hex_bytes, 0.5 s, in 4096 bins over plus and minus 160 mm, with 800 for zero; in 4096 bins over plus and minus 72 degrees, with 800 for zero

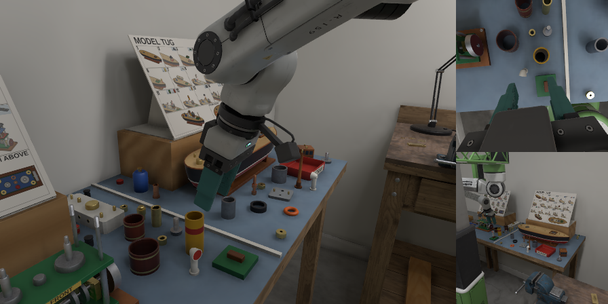R -17 226 451, -28 95 14, 45 0 89, 50. Base. Camera 376, 1 32 95, 100 -3 0

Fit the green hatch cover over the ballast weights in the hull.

77D86187E76A79F9EC76A800800800
